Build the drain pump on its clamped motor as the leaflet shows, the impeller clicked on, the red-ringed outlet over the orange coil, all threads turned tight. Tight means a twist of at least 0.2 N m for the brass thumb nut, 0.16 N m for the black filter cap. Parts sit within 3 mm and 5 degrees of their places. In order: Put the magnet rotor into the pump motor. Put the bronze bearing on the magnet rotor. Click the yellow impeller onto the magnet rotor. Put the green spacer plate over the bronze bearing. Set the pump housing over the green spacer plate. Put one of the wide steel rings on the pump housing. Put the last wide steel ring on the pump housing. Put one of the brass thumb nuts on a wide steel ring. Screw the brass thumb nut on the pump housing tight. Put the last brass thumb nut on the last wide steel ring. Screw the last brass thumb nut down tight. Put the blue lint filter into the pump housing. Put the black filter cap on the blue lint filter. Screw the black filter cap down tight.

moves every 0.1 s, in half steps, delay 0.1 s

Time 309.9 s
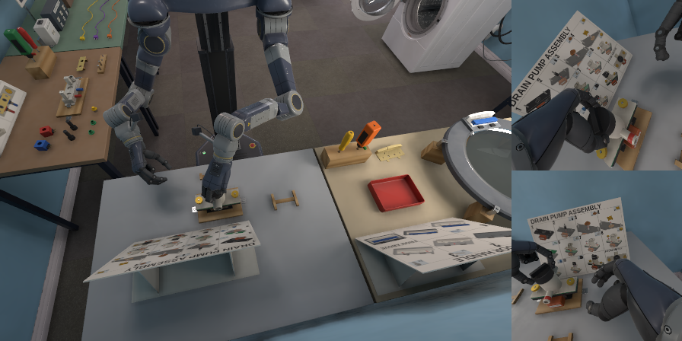C560 R424679350572568487482501402035t514522624i524571625m506572625r490540566l479539559e377682451 L469680335501600501556499583051t515486624i523420625m506420625r490459557l478459552e534654410

L503500503500598503500
L503498503501596502500r500499499l500500499
L501498504500586503500
L501498504500552503500
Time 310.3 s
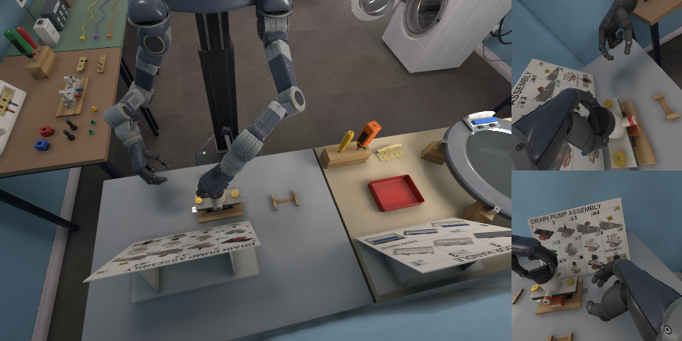C560 R424679350572568487482500402035t514522624i524571625m506572625r490540566l479539559e378682451 L469680335501600500594499534051t515486624i523419625m506420625r490458556l478458551e532646406

hold
L502498506500504500500
hold
hold
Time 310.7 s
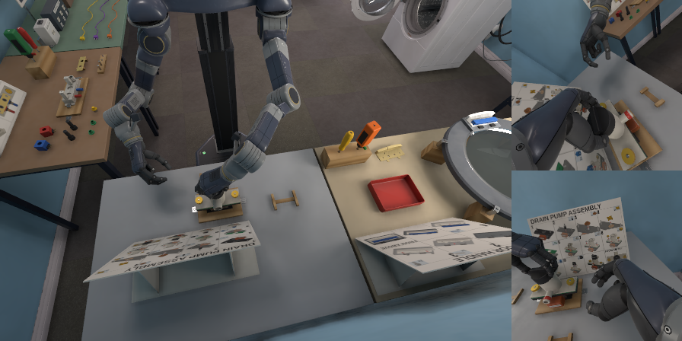C560 R424679350572568487482501402035t514522624i524571625m506572625r490540566l479539559e378682451 L469680335500600500599500511051t514485624i523420625m506420625r490458556l478458551e527642403

Lt501485498i500508500m500508499
Lt500495500i500502500m500502500
Lt500501500i500499500m500499500
Lt500502500i500498500m500498500
Lt500503500i500497500m500497500
Lt501505500i500496500m500496500
Lt501505500i500496500m500496500r500502503l500501501
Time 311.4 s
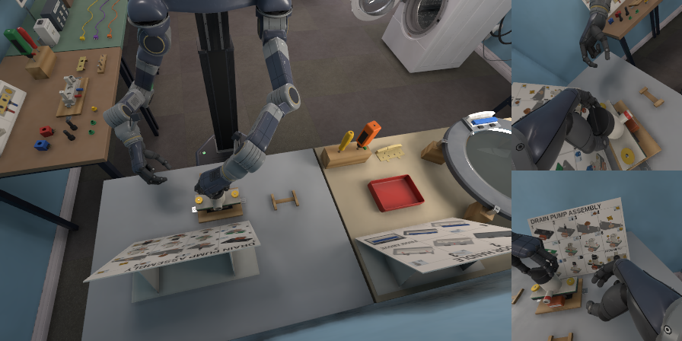C560 R424679350572568487482501402035t514522624i524571625m506572625r490540566l479539559e378682451 L469680335500600500599500511057t513489624i524416625m505416626r490458556l478458551e527642403

Li500498500m501498500r500502506l501502505
L501498502500494500500r500501505l501502504
L501498502500478500500r500500503l501502506
L503498503500458500500t501500500r500500502
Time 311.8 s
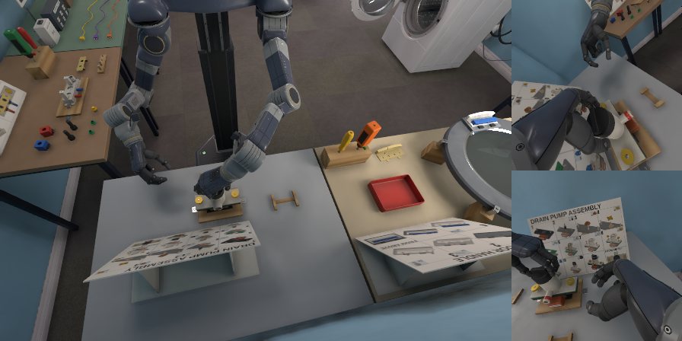C560 R424679350572568487482501402035t514522624i524571625m506572625r490540566l479539559e378682451 L469680335500600500598500518064t514493624i524414625m506414626r490459561l479461555e529644404

L503500503500432500500r500500502l500500504e544538526
L503500503499412498500r500500502l500500502
L499498506500404500500r500500502e503554529
L498498504498400501500r500500502e472556525
